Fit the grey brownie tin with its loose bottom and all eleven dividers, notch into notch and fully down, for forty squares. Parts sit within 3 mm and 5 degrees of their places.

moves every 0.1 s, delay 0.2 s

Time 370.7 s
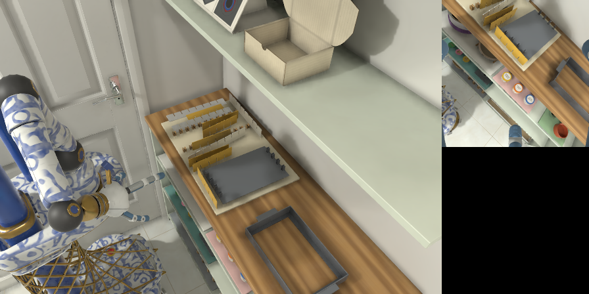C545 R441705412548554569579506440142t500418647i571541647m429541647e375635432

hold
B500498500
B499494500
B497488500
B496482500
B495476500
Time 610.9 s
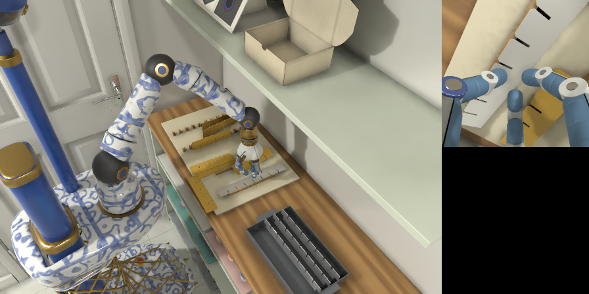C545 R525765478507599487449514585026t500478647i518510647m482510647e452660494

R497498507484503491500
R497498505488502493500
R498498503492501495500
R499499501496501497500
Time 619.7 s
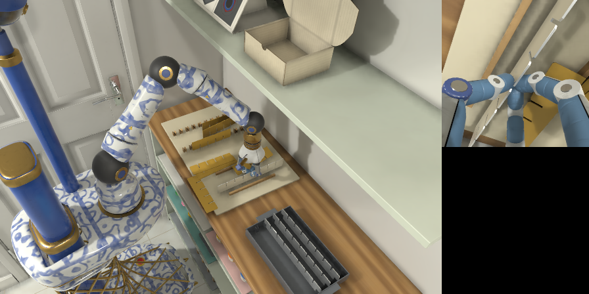C545 R525765477500600500453500588000t500490643i506503642m494503642e457658488

Ri488493493
R500498500m512493493
R500493500i488493492
R500486500t500511494m512493492
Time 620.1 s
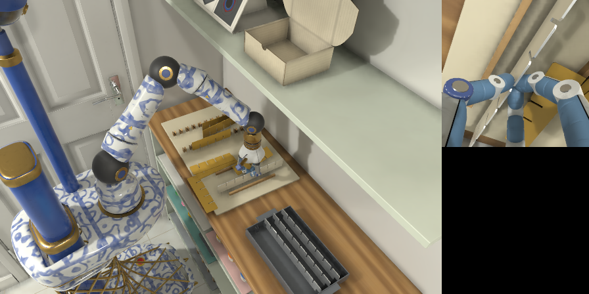C545 R525765477500600500453500588000t500490644i506503642m494503642e457658488

R499476500i487493492
R500467499500501500500e488489496
R502461489500507501500m512493492e490489493
R505462477500514501500e495491490
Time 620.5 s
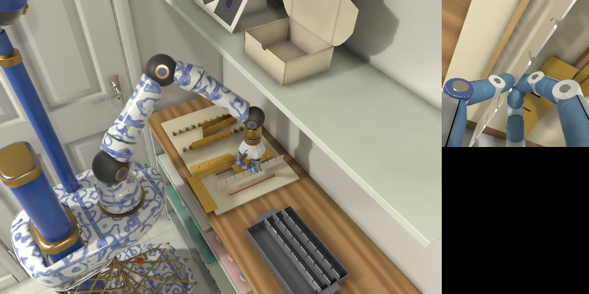C545 R525760477500600500453500588000t500490644i506503643m495503643e455656486

R510475458500522500500e505496487
R513489443500527500500e516503486
R514498437500530500500e523508486
R514500438500530500500e525510486
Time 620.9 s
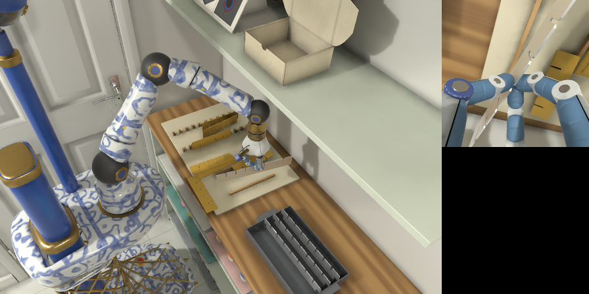C545 R527745465500600500476500597000t500490644i506503643m494503643e452652483

R513500441500530500500e527512485
R513500442500531500500
R513500442499531500500
R513500441499530500500
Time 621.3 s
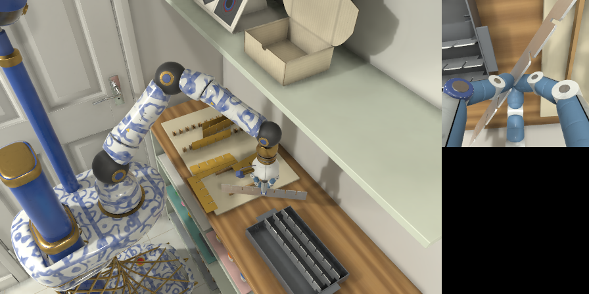C545 R533745440500600500519500598000t500490644i506503643m494503643e463656476

R513500441500530500500e528520473
R513500440500530500500e528522470
R512500441500528500500e525522466
R512501445500525499500e522521464
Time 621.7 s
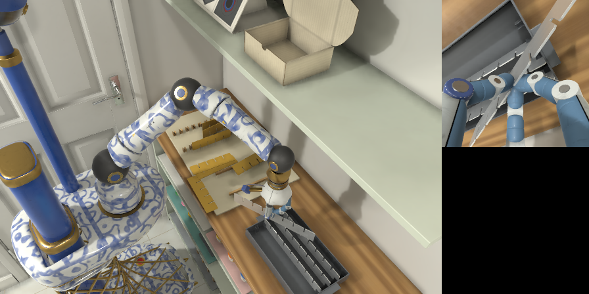C545 R538745416499600500559501581000t500490644i506503643m494503643e474663466

R510507455500521499500
R507514468499516500500
R504518483499510500500
R501516494500505499500
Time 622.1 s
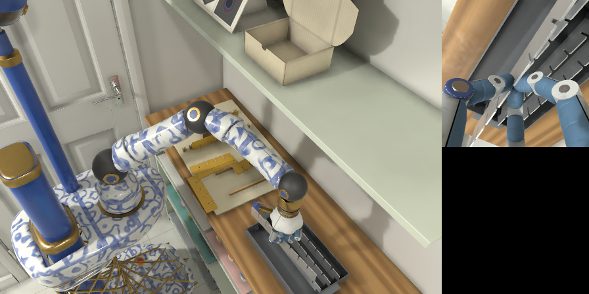C545 R542746396499600500581501558000t500490644i506503643m494503643e484672452

R500509499500502499500
R500503501
hold
hold
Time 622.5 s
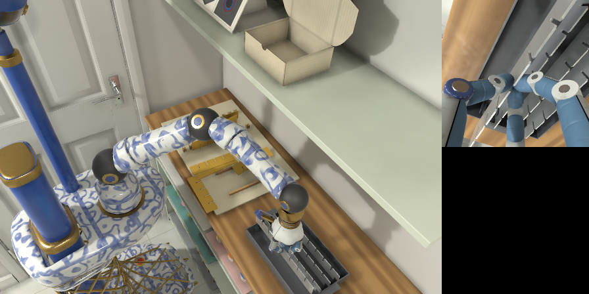C545 R543753392499600500587501550000t500490644i506503643m494503643e487676449

R501502500499500502500
R502504501498499503500
R501506502499499503500
R499506502501500503500
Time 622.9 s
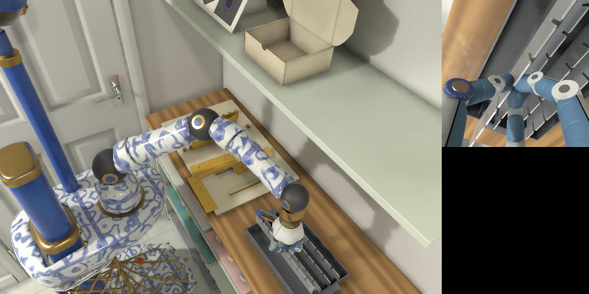C545 R543754392497600499586503550000t500490644i506503643m494503643e487677449

R499507501502500502500
R500507500502500501500
R500505499
R501503498
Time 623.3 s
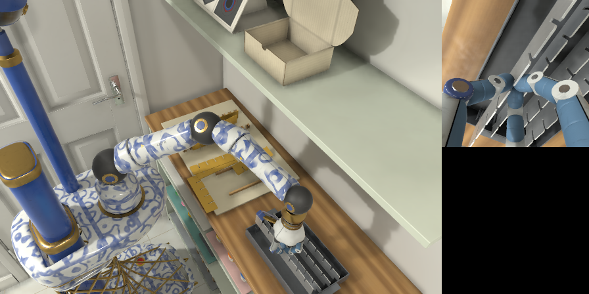C545 R543756393494600499586505551000t500490644i506503643m494503643e488680448

R502502496
R503501495
R502502496
R501504499499500499500
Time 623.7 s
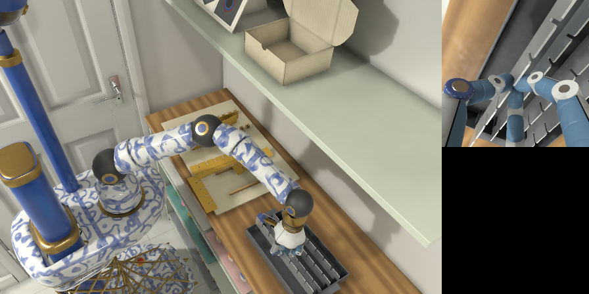C545 R544758391494600500586505551000t500490644i506503643m494503643e489681447

R500507500498500499500
R499509501498500498500
R499512501498500499500e501504509
R499513500498500499500e502506508
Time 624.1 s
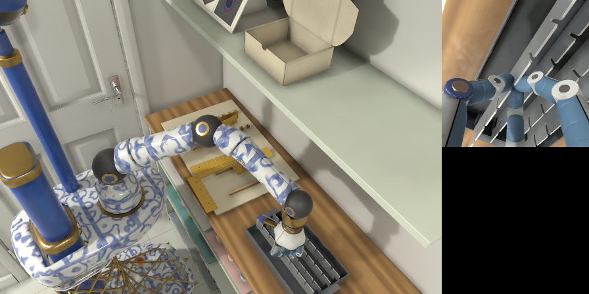C545 R544760392494600499586505551000t500490644i506503643m495503643e489682447

R500513500
R499511499
hold
R500501500
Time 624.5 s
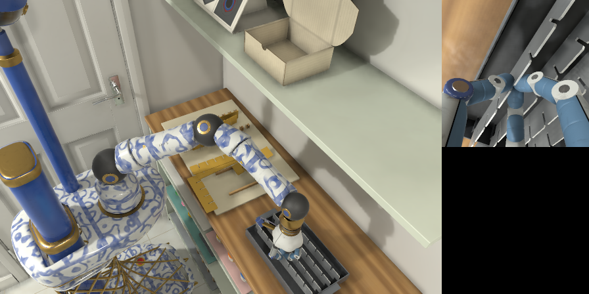C545 R544765392496600497586505551000t500490644i506503643m495503643e490683450

Ri487492491m513492491
hold
Rt500508496i490494494m510494494
Rt500503499i497498498m503498498
Rt500499500i501500500m500501500
R501500501i501501500m499501500
hold
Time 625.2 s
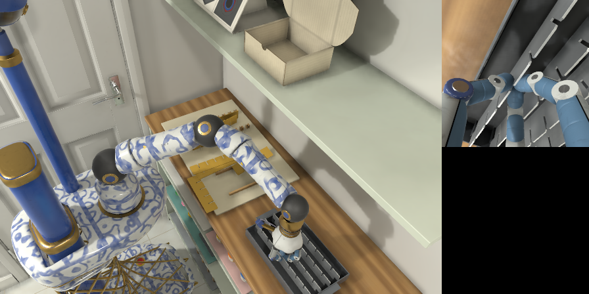C545 R544766392496600497586505551000t500490644i506503643m494503643e490684450

hold
hold
Rt500496500i503501500m497501500
Rt500495500
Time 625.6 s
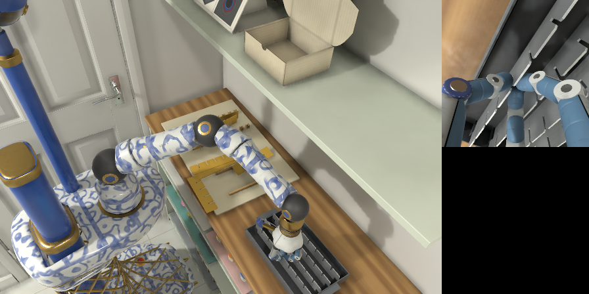C545 R544766392496600497586505551003t500488644i507505644m493505644e490684450

R501499500
Rt500497501i505503501m495503501
Rt500498501i506503502m494503502
R500500501t500497501i506503502m494503502
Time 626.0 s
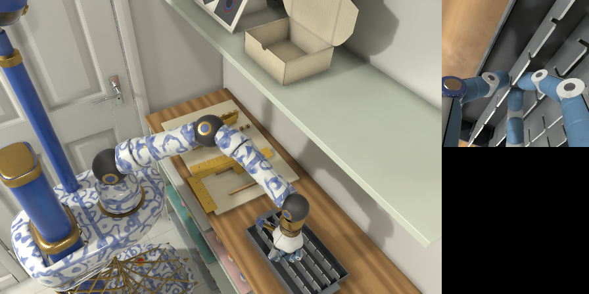C545 R544766392496600497586505551009t500484644i510506644m490506644e490684450

Rt500498501i504502502m496502502
Rt500498501
Rt500499501
Rm499501501
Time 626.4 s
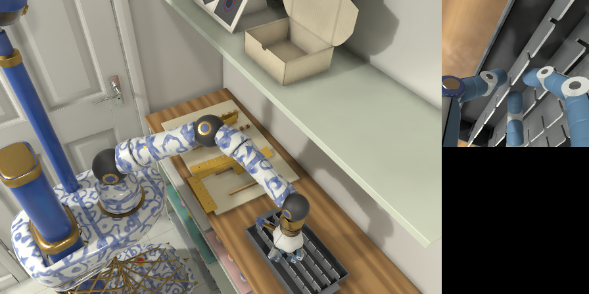C545 R544766392496600497586505551021t500481646i516509646m484509646e490684450

Ri501501500
hold
R500496500t500502500i499500500m501499500
R500489500t500504498i494497498m506496497
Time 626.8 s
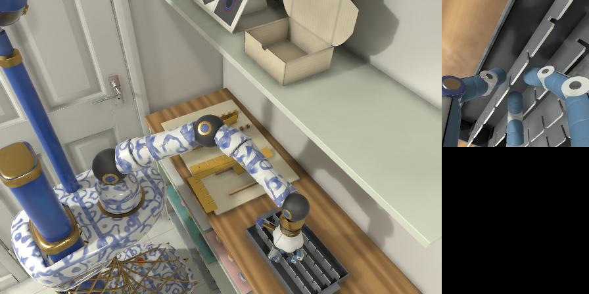C545 R544766392496600497586505551023t500480646i517510646m483510647e490684450

R500480500500499499500t500502500i499499500m502499500
R499471500499497497500t500502500i498498499m503498499
R495466509498493493500t500507498i492495496m509495496
R488467524496490488500t500499500i500500501m501500500e472459536
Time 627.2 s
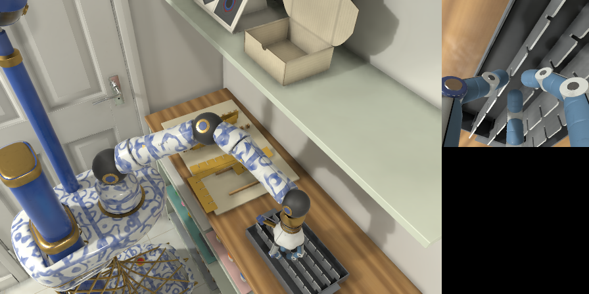C545 R544760392497600497586504551017t500483646i514508646m486508646e489682450

R481476541495487485500t500505498i494497497m507496497e459453548
R475488553494485482500t500497502i504502503m495503503e446449548
R472496558494483481500t500502499i498499499m502499499e436448536
R470500560495483481500t500497502i504502503m495503503e432450517
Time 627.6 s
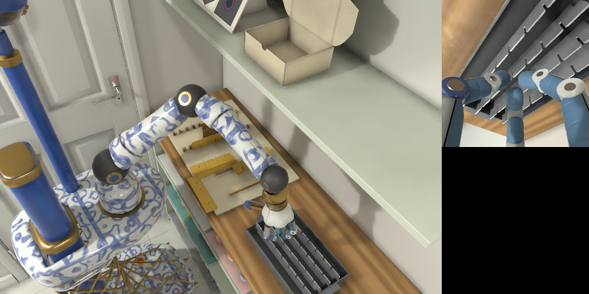C545 R540749404516598492576492565007t500487645i510506644m491505644e478666462

R470501559496483483500e434455497
R470502558496482485500e439460479
R470502557496482490500m498501500
R471501557497482495500
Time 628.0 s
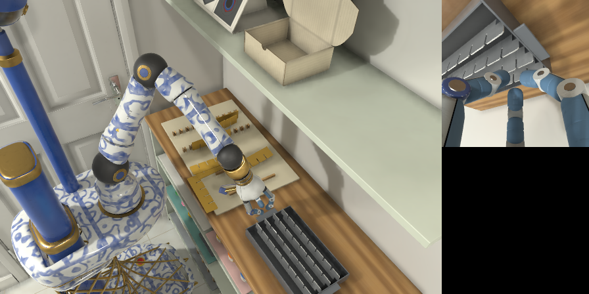C545 R529748429545589494553479582014t500484647i513507647m487507647e450645470

R473500558498481499500
R475500559499480500500
R475500559499480501500
R475500559499480502500
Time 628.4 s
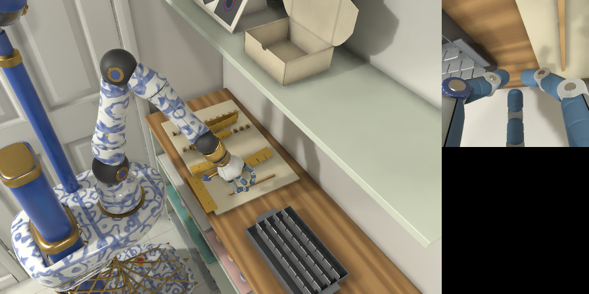C545 R518749454552585504527479594016t500484647i514508647m486508646e432635460

R475500560499480504500
R476500559498481507500e486503525
R477499558496481510500e485507538
R476499560494481514500e485512546
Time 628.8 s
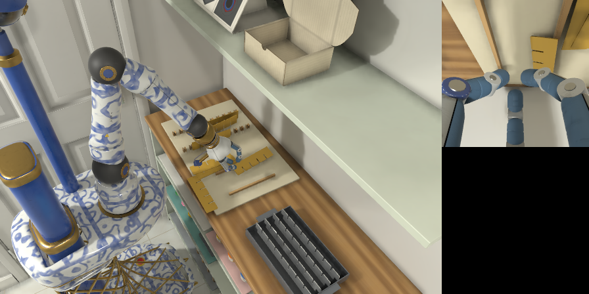C545 R507749478546587516501482598016t500484647i514508647m486508646e425633459

R476499561492481516500e488516549
R476499562490482517500
R476500560489483516500
R477501556490484514500
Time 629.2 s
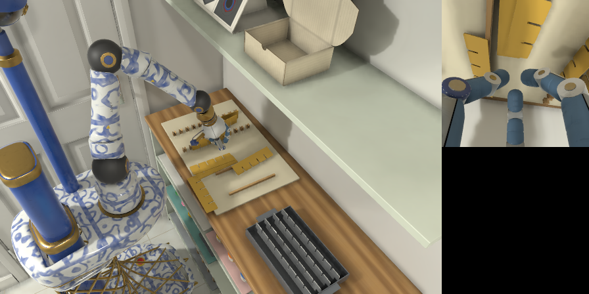C545 R497749503524596515478490597016t500484647i514508647m486508646e419638477

R480505548492486512500e503524535
R486513536493489509500
R491519524495492506500
R496520511498495504500
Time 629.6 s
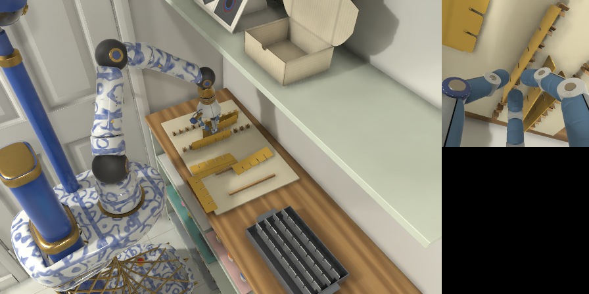C545 R488750523504600503459499591016t500484647i514508647m486508646e418647494

R499514502
R501507500500499501500
hold
R500500500
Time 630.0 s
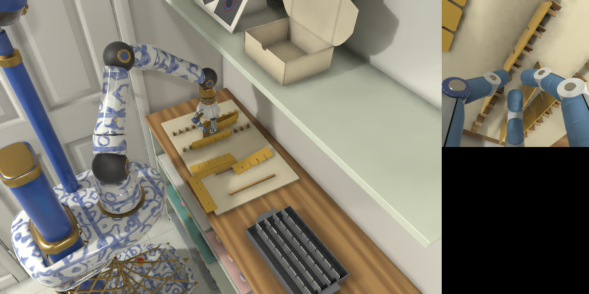C545 R486757528499600499454500589016t500484647i514508647m486508646e420654501

hold
hold
R503502500
R506504500500501500500
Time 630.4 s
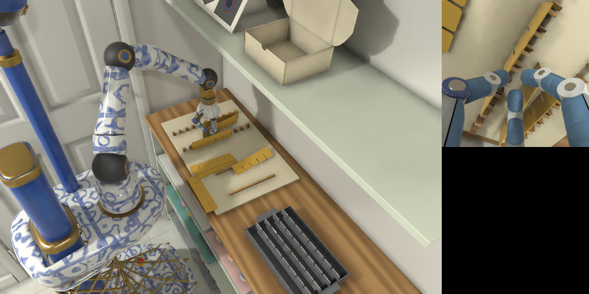C545 R486757528499600499453500588016t500484647i514508647m486508646e421654502

R505506499
R502508499
R500509499
R500510500
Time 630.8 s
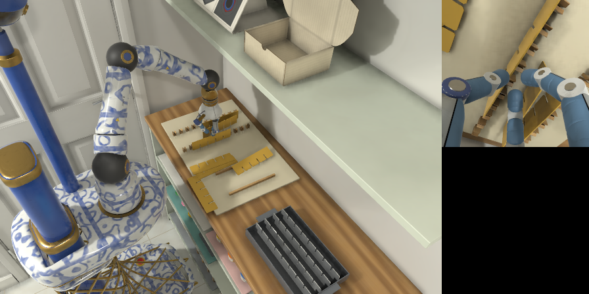C545 R488759527499600499454500589016t500484647i514508647m486508646e422655503

R500509500
R499508500
R500507499
R500506499
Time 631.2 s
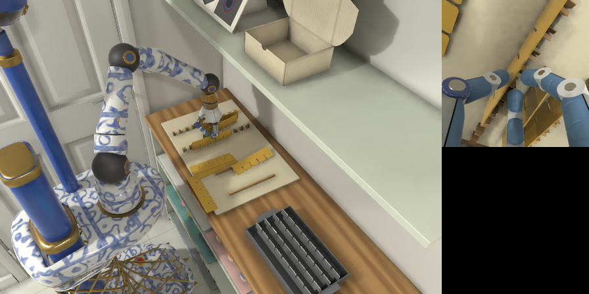C545 R488763527499600499454500589016t500484647i514508647m486508646e423657504

R500503500
hold
Rt500503500i497498500m502499501
R500500500t500506500i495497500m504498501
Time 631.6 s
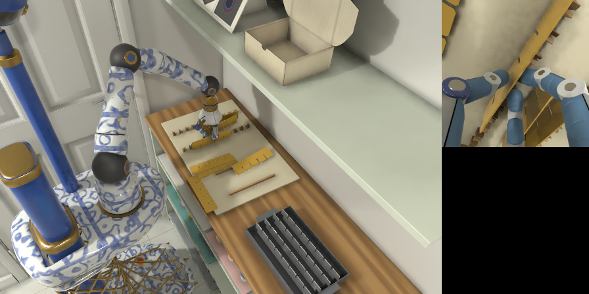C545 R488765527499600499454500589016t500484647i514508647m486508646e424657505

Ri495497500m504498500
Rt500506500i494497500m506497500
Rt500506499i494497499m506497499
Rt500500499i499499499
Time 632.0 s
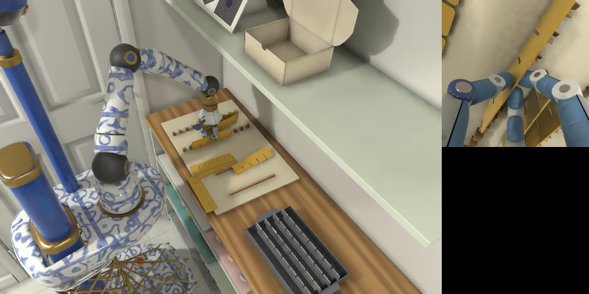C545 R487765527499600499454500589007t500489647i510505647m489506647e424658505

Rt500502499i497498498m502498499
Rt500508496i490493494m508494495
Rt500515492i483489489m515490489
Rt500518490i479487485m520488485
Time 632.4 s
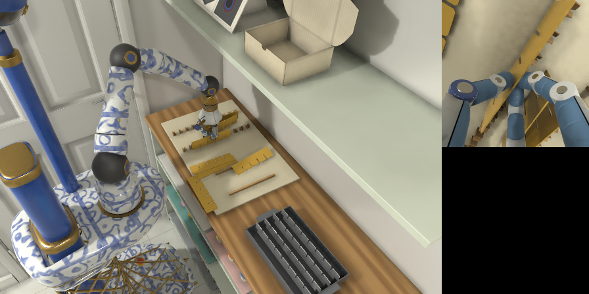C545 R487765527499600499454500589003t500490647i507505647m493505647e424658505

Rt500518490i481488486
hold
hold
R500493500
R500485500i481487485e494496497
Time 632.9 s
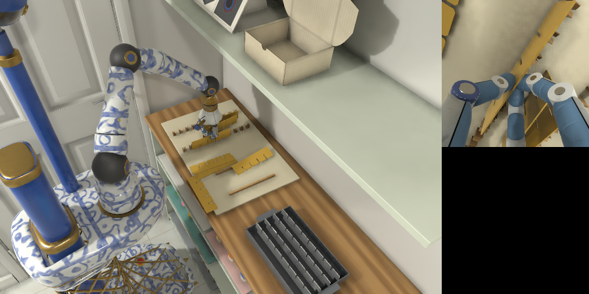C545 R487765527499600499454500589000t500492646i505504646m494505646e424658505

R500475500
R500467499
R502457497
R505452491e493483481
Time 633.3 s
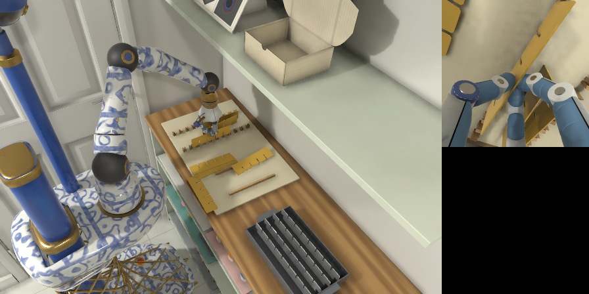C545 R487759527499600499454500589000t500492646i505504646m494505646e422656503

R514463474500499500500e501485481
R524479454e511487481
R531492442
R533497440
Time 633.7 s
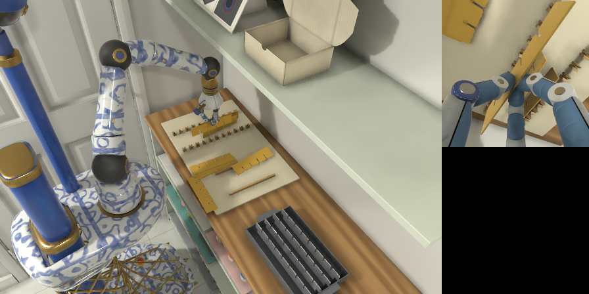C545 R490742523499600499454500589000t500492646i505504646m494505646e420649495

R532500441499499500500e524497487
R532500441499499499500e524500489
R532500440e526501489
R532500440e529503488
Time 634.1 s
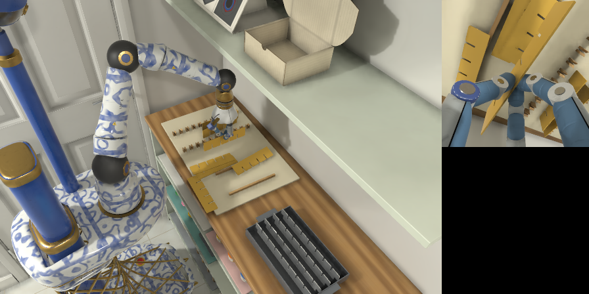C545 R503740499498600500453499588000t500492646i505504646m494505646e429645488

R532500440499499500500e532505487
R532499440e533507486
R532499440e535509485
R532500440500499499500e536511483
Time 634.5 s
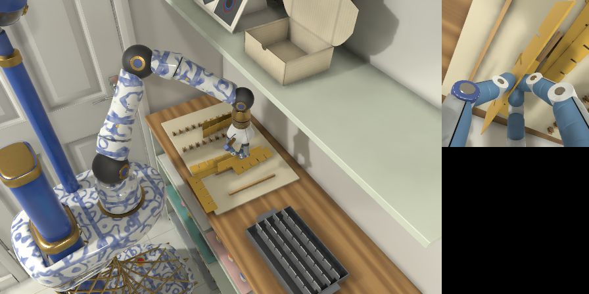C545 R516740474498600500452499588000t500492646i505504646m494505646e442647483

R531500440e536514480
R531500441e537516477
R531500441t500516491i480487485e537518473
R532500440e537521469
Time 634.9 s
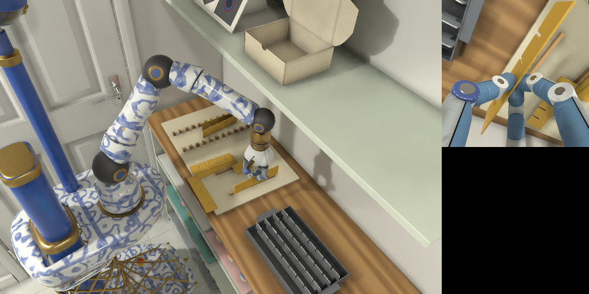C545 R528740449498600500451499587000t500492646i505504646m494505646e457651475

R532499440499499499500e536524466
R531499441i481487485e534526462
R530500445500499499500e531527459
R527501449e526528457
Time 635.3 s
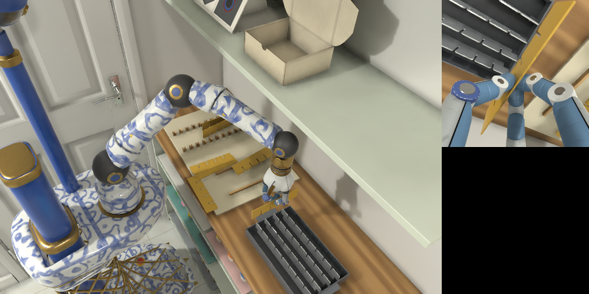C545 R540740427498600500451499587000t500492647i505504646m494504646e473660463

R522505459e520527463
R517511469
R510515483
R504515494
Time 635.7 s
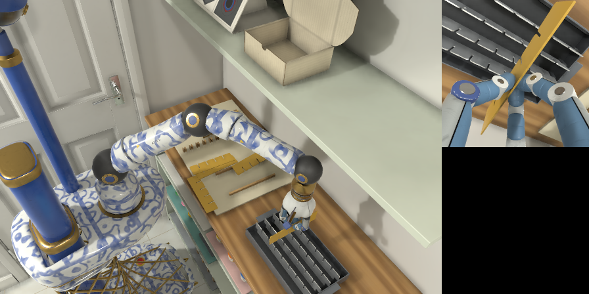C545 R552741403497600500450499587000t500492647i505504646m494504646e484672445

R501509500
hold
hold
hold
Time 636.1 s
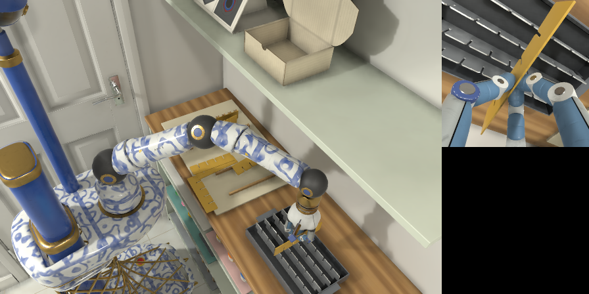C545 R555747399498600500450499587000t500492647i505504646m494504646e487677441

hold
hold
B499497500
B498489500
B497478500
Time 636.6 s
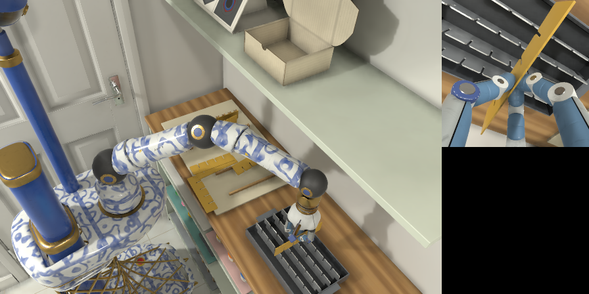C545 R555747399498600500450499587000t500492647i505504646m494504646e487677441

B496468500
B495462500
B494459500
B494461500
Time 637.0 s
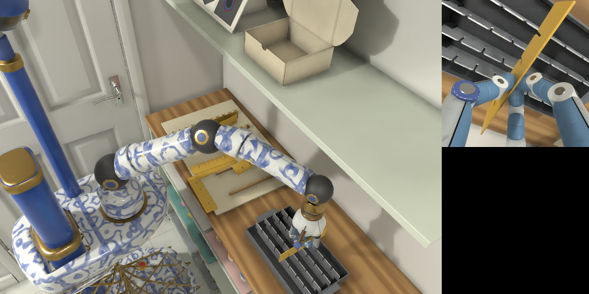C545 R559747392498600500450499587000t500492647i505504646m494504646e490677435

B495467500
B497476500
B498487500
hold
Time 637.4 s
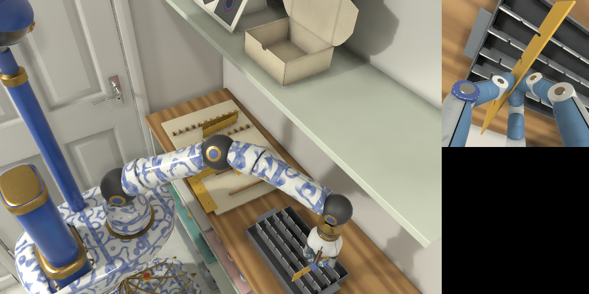C545 R565747379498600500450499587000t500492647i505504646m494504646e498677420

hold
hold
hold
hold
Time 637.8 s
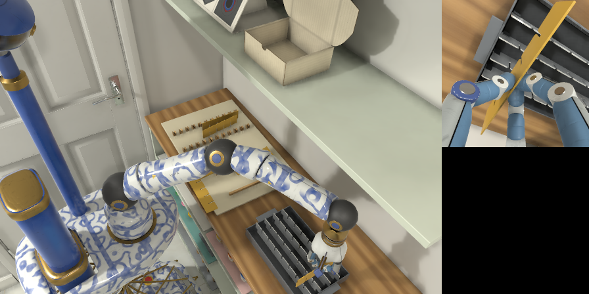C545 R567747375498600500450499587000t500492647i505504646m494504646e499677417

hold
R500506501
R500512501499500500500
R501515501
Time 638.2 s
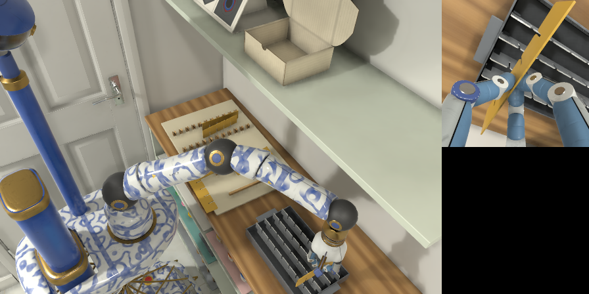C545 R568747375498600500450499587000t500492647i505504646m494504646e499677417

R501513501498500501500
R501509501
R500506501
R500505500
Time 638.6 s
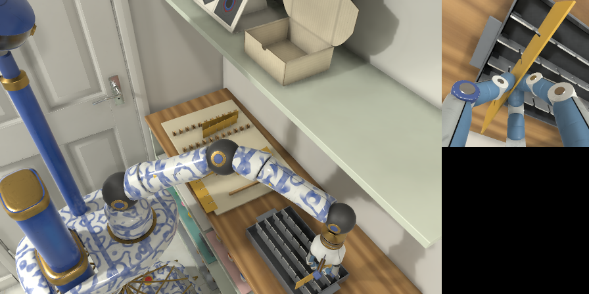C545 R568752375498600498450500587000t500492647i505504646m494504646e500679419

R500505500
R500505500
R499506500
R500507500
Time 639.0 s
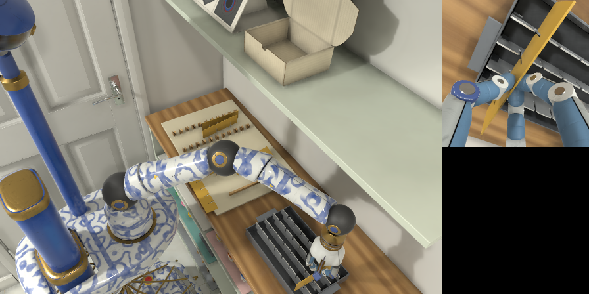C545 R568755375497600498450501587000t500492647i505504646m494504646e501680419

R500508500
R500509500
R499511500
R499513500
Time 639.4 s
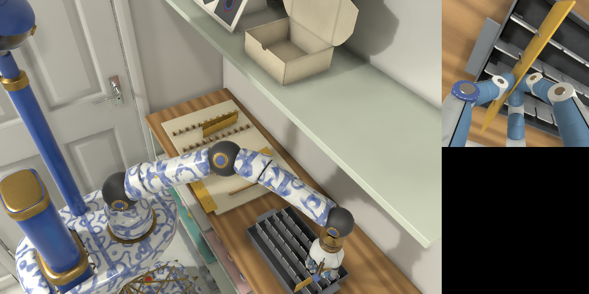C545 R568758375497600498450501587000t500492647i505504646m494504646e501681419

R500512500
R499509500
R500506500
hold
